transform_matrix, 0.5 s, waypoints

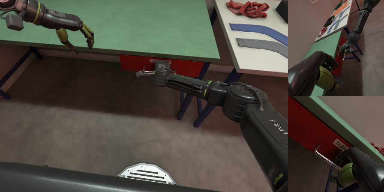R 650 -2 707, 32 1 -95, 95 0 32, 33, tips 15 23 124, 21 70 125, 4 72 125, -13 71 122, -27 73 109. L 486 279 981, 7 -12 -99, -53 84 -14, 34, tips 15 -22 125, 21 -71 126, 4 -71 126, -12 -72 122, -28 -74 109. Base. Head 7 56. Camera 92 11 1296, 56 7 -83, 12 -99 0
right matrix: 0.001 0.949 0.316 0.650 1.000 -0.004 0.010 -0.002 0.011 0.316 -0.949 0.707; gripper: 0.033; thumb: 0.015 0.023 0.124; index: 0.021 0.070 0.125; middle: 0.004 0.072 0.125; ring: -0.013 0.071 0.122; little: -0.027 0.073 0.109
left matrix: -0.847 -0.526 0.074 0.486 -0.531 0.839 -0.118 0.279 0.001 -0.139 -0.990 0.981; gripper: 0.034; thumb: 0.015 -0.022 0.125; index: 0.021 -0.071 0.126; middle: 0.004 -0.071 0.126; ring: -0.012 -0.072 0.122; little: -0.028 -0.074 0.109
base: 0.000 0.000 0.000
head: 0.122 0.971

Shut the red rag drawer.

right matrix: -0.002 0.951 0.310 0.646 1.000 -0.001 0.008 -0.003 0.008 0.310 -0.951 0.729; gripper: 0.036; middle: 0.004 0.078 0.126; ring: -0.013 0.070 0.121
left matrix: -0.847 -0.526 0.072 0.487 -0.531 0.839 -0.117 0.279 0.001 -0.138 -0.990 0.981; index: 0.021 -0.072 0.126; middle: 0.004 -0.070 0.125; ring: -0.012 -0.071 0.122
